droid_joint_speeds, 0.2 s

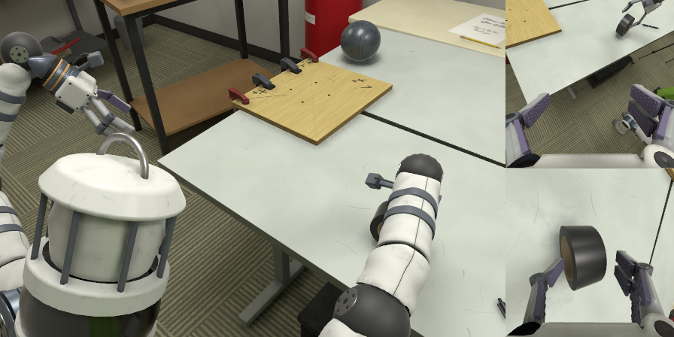R joints 147 4 43 35 -37 -60 97, 696 -106 843, 45 20 -87, 87 15 48, 84. L joints 12 105 -113 83 123 101 -10, 398 393 1033, 48 -41 -77, -53 -84 12, 120. Torso joints 294. Camera 69 -331 1501, 52 56 -64, 68 -73 -8

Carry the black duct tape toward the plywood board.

[0.01, 0.01, -0.01, 0.04, 0.00, 0.02, 0.01, 0.30, 0.00, 0.00, 0.00, 0.00, 0.00, 0.00, 0.00, 0.00, 0.000]
